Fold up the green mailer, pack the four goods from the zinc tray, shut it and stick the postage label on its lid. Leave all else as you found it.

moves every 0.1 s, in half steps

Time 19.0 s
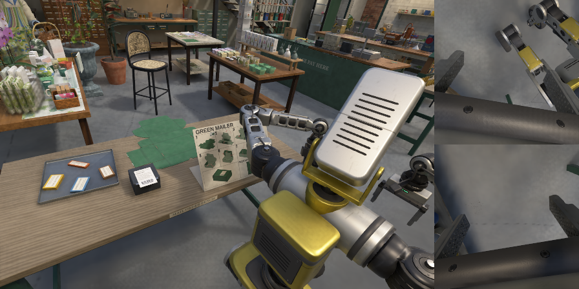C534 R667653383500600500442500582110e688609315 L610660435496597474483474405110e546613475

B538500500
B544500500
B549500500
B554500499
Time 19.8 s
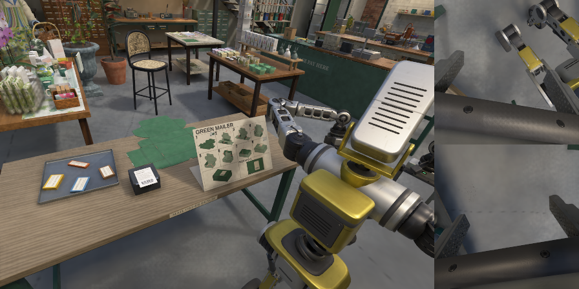C534 R704653409500600500442500582110e725609341 L647660461495597474483474405110e583613501

B570500500
B572500500
B573500500
B573500500
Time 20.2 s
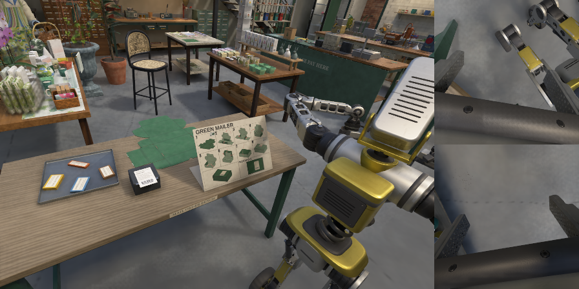C534 R729653427500600500442500582110e751609359 L673660479495597474483474405110e608613519

B572500500
B572500500
B570500500
B568500500
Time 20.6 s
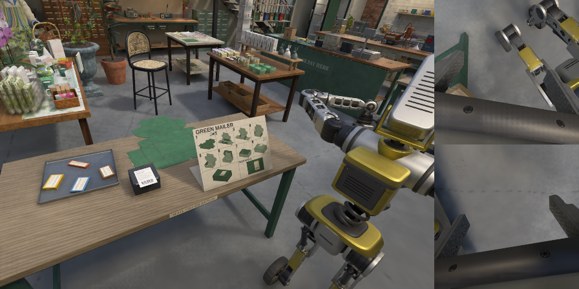C534 R755653445500600500442500582110e776609377 L698660497495597474483474405110e634613537

B565500500
B562500500
B557500500
B553500500
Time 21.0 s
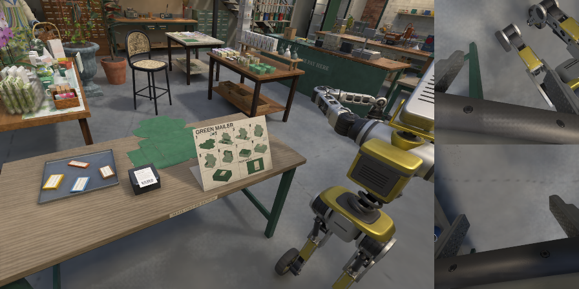C534 R777654461500600500442500582110e798609393 L720660512495597474483474405110e656613552

B548500500
B543500500
B537500500
B531500500
